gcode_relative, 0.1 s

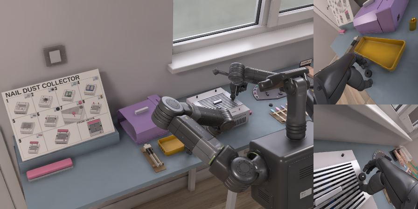R 646 -175 104, 0 0 -100, 66 -75 0, 38, tips 15 20 124, 23 74 125, 6 74 126, -10 40 66, -21 39 60. L 448 158 18, 0 0 -100, -49 -87 0, 42, tips 15 -19 124, 24 -75 125, 7 -76 125, -10 -40 66, -21 -38 59. Base. Camera -550 809 1099, 75 -34 -57, -43 -90 -2

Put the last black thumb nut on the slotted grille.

T1 G91 G1 X0.0 Y0.0 Z0.0 A0.0 B0.0 C0.0 S38.4
